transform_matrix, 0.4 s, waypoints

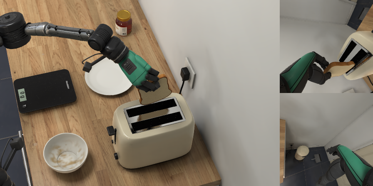R 540 12 351, 0 0 -100, 100 0 0, 96, tips 15 -12 123, 21 106 124, 4 106 125, -13 107 122, -28 104 102. L 583 559 319, 45 54 -71, -77 63 -1, 8, tips 15 -34 124, 24 -56 125, 6 -56 125, -10 -41 65, -22 -40 59. Camera 932 -283 1442, -26 55 -79, 89 46 3
right matrix: 0.000 1.000 -0.001 0.540 1.000 0.000 0.000 0.012 0.000 -0.001 -1.000 0.351; gripper: 0.096; thumb: 0.015 -0.012 0.123; index: 0.021 0.106 0.124; middle: 0.004 0.106 0.125; ring: -0.013 0.107 0.122; little: -0.028 0.104 0.102
left matrix: -0.445 -0.773 0.452 0.583 -0.549 0.635 0.544 0.559 -0.707 -0.006 -0.707 0.319; gripper: 0.008; thumb: 0.015 -0.034 0.124; index: 0.024 -0.056 0.125; middle: 0.006 -0.056 0.125; ring: -0.010 -0.041 0.065; little: -0.022 -0.040 0.059

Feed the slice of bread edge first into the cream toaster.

right matrix: 0.000 1.000 -0.001 0.540 1.000 0.000 0.000 0.012 0.000 -0.001 -1.000 0.352
left matrix: -0.445 -0.773 0.452 0.583 -0.550 0.634 0.544 0.558 -0.707 -0.007 -0.707 0.319; gripper: 0.007; index: 0.024 -0.055 0.125; little: -0.021 -0.040 0.059
